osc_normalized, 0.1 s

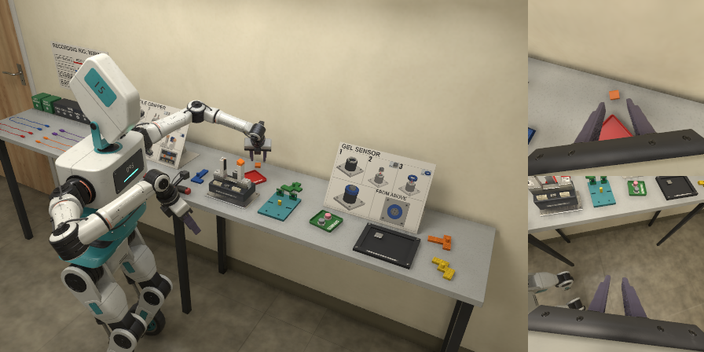R 456 -132 210, 26 36 -90, 81 -58 0, 27. L 458 647 80, -14 54 -83, 97 24 0, 50. Base. Camera 1021 -1283 1178, -23 83 -51, 96 28 2

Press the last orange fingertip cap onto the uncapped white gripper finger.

[0.000, 0.000, 0.000, 0.000, 0.000, 0.000, 0.58, -0.015, 0.042, -0.035, 0.000, 0.000, 0.000, 0.22, 0.000, 0.000, 0.000]
